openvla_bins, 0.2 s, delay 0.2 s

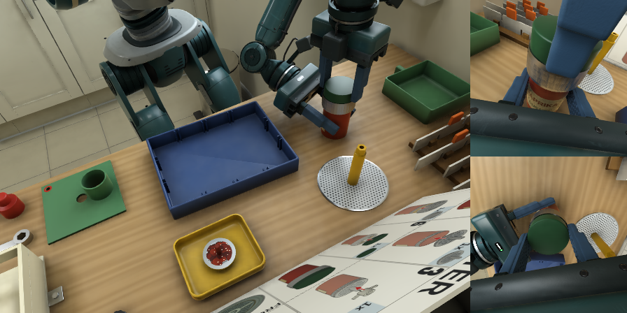R 187 -124 599, 11 66 74, 67 50 -54, 56. L 202 -72 650, 74 63 -24, -66 61 -44, 50. Camera 496, -10 -66 -75

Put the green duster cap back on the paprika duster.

128 128 128 128 128 128 101 128 128 128 128 128 128 88
